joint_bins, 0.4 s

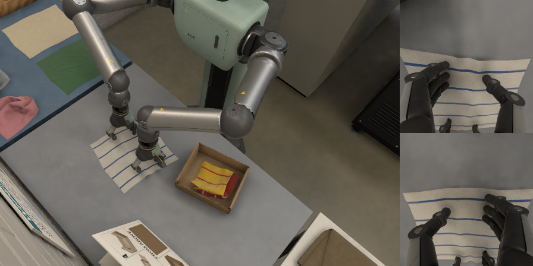R joints 102 21 -117 104 -65 1 5, 509 -93 23, 8 -2 -100, -97 22 -8, 63, tips 0 -40 145, 23 43 147, 0 41 147, -23 39 147. L joints 98 19 -113 94 -67 1 -28, 548 80 22, 8 -1 -100, 97 -22 8, 63, tips 0 40 145, 23 -40 147, 0 -40 147, -23 -42 147. Torso joints 680. Base. Camera 903 499 1202, -44 -26 -86, -62 78 8

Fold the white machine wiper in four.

124 127 129 112 127 149 115 124 128 128 128 128 124 127 128 127 128 128 128 128 125 119 127 107 121 149 117 124 128 128 128 128 130 128 128 129 128 128 131 128 128 128 128 128
